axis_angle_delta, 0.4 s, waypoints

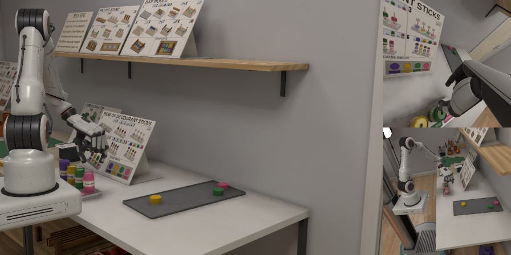R 410 335 137, 1 -1 -100, 78 -63 2, 31, tips 21 30 177, 21 103 178, 9 62 105, -14 56 93, -31 55 85. Base. Camera -337 -1416 626, 57 80 -19, 82 -58 1

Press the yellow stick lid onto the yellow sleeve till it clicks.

position: 7.2 -14.7 -2.6; rotation: -0.10 -0.11 -0.99 4.4; gripper: 3.2; thumb: -0.1 -0.1 0.0; index: 0.0 0.0 0.0; middle: 0.0 0.0 0.0; ring: 0.0 0.1 0.1; little: 0.0 0.0 0.0
base: 0.0 0.0 0.0
